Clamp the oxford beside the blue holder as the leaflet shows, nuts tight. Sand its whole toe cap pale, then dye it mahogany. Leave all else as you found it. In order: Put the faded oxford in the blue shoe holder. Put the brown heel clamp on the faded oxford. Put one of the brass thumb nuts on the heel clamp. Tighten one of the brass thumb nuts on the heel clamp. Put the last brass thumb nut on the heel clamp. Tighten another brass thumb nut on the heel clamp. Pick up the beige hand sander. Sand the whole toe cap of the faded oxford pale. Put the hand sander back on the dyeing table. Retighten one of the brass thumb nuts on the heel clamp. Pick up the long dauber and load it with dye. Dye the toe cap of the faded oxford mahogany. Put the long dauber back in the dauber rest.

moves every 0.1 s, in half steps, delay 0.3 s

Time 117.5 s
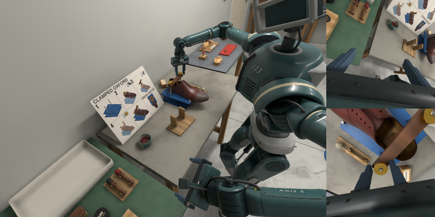C542 R518656516500600500408500462040e590595534 L508640322458569559548463579110e599573275

R500500500500390500500 Le502506498
R500500500500430500500
hold
hold
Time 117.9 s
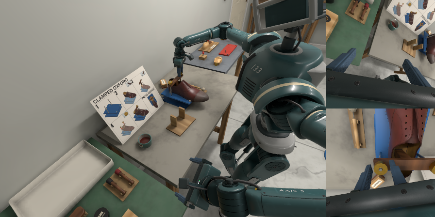C542 R518656516500600500472500404040e590595534 L508640322458569559548463579110e599572275

hold
R500500500500500500460
hold
hold
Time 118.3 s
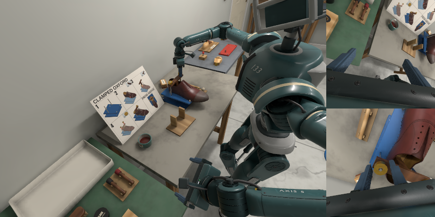C542 R518656516500600500502500400040e590595534 L508640322457569559548463579110e599573275

hold
R500500500500508500500
R500500500500550500500
R500500500500594500500e498496500
